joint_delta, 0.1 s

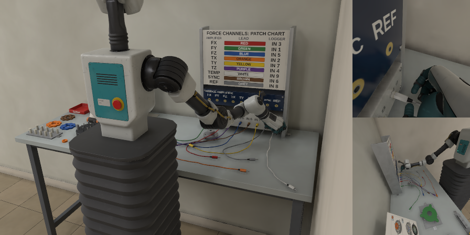R joints 39 13 45 -24 -57 103, 634 -457 53, 48 7 -87, 1 -100 -8, 9, tips 17 29 106, 18 65 108, 7 43 74, -10 41 65, -21 39 60. Torso joints 439. Base. Camera -930 -647 736, 84 40 -36, 41 -91 -5

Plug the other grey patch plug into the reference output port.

Rt500500500i499501500m500500500r500499500l500500500 B500500500
